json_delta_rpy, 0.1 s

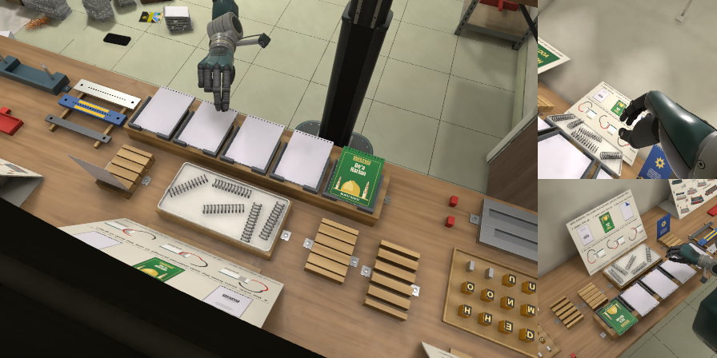R 463 -221 190, 76 27 -60, 56 20 80, 10, tips 15 35 124, 24 59 126, 7 60 125, -10 40 66, -21 39 59. Base. Camera 935 83 817, -46 -18 -87, -38 93 1

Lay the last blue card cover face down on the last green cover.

{"arm": {"position": {"x": 19.3, "y": -22.9, "z": 2.8}, "rotation": {"roll": -0.9, "pitch": 2.4, "yaw": -0.2}}}
